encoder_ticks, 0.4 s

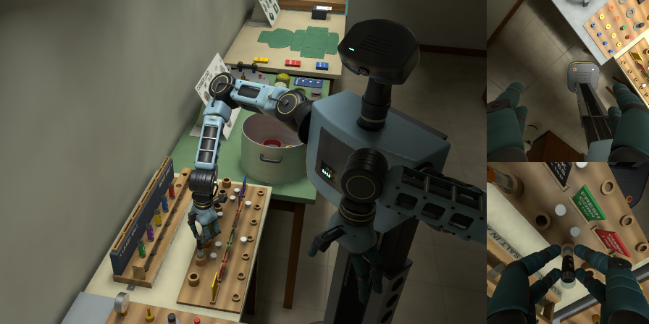R joints 45 83 -86 120 -118 59 129, 315 -347 127, 0 0 -100, -9 100 0, 15, tips 19 -16 130, 19 15 130, -19 17 131, -19 -17 131. L joints 146 59 -114 121 -54 98 -32, 350 216 526, 0 0 -100, 0 -100 0, 112, tips 19 66 131, 19 -66 131, -19 -66 131, -19 66 131. Torso joints 869. Base. Camera 853 563 1189, -49 -64 -59, -81 59 2
2561,2998,1073,3414,711,2714,3519,15,19,-16,130,19,15,130,-19,17,131,-19,-17,131,3712,2720,747,3420,1434,3167,1685,112,19,66,131,19,-66,131,-19,-66,131,-19,66,131,869,0,0,2048

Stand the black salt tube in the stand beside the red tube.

2597,3071,1117,3491,775,2772,3495,0,19,-9,128,19,2,127,-19,3,126,-19,-4,126,3713,2721,747,3420,1434,3167,1685,112,19,66,131,19,-66,131,-19,-66,131,-19,66,131,869,0,0,2048
